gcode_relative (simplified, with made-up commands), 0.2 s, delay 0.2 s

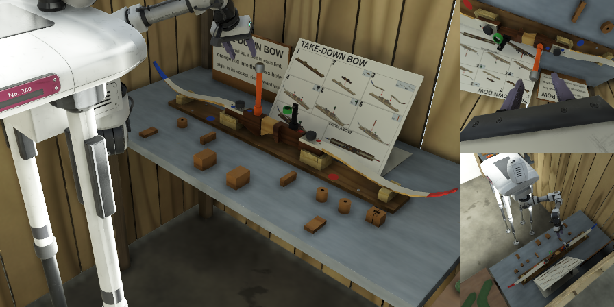R 781 56 1124, 50 0 -86, -42 87 -25, 56. Base. Camera -316 -922 1682, 62 58 -53, 69 -73 1

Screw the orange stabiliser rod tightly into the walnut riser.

M2
